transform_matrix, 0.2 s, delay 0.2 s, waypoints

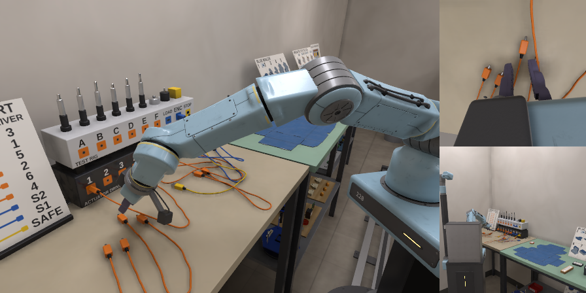R 824 -43 930, 46 -31 -83, -57 -82 0, 24. Base. Camera 733 525 1325, -20 -89 -41, -98 22 1
matrix: 0.682 -0.568 0.461 0.824 -0.473 -0.823 -0.314 -0.043 0.558 -0.004 -0.830 0.930; gripper: 0.024
base: 0.000 0.000 0.000

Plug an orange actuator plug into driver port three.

matrix: 0.682 -0.571 0.458 0.825 -0.478 -0.821 -0.313 -0.042 0.554 -0.005 -0.832 0.930
base: -0.001 0.000 0.000
